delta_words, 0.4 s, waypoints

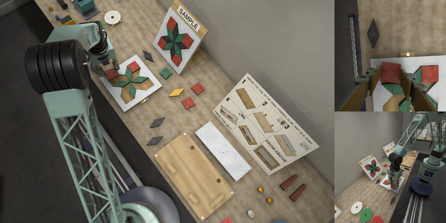R -315 1190 638, 0 100 1, 90 0 44, 53. Base. Camera 1272, -1 94 33, 100 1 0

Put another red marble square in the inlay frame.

R right 7 down 13 near 18 tipnear 1 ccw 11 close 9 B500500500
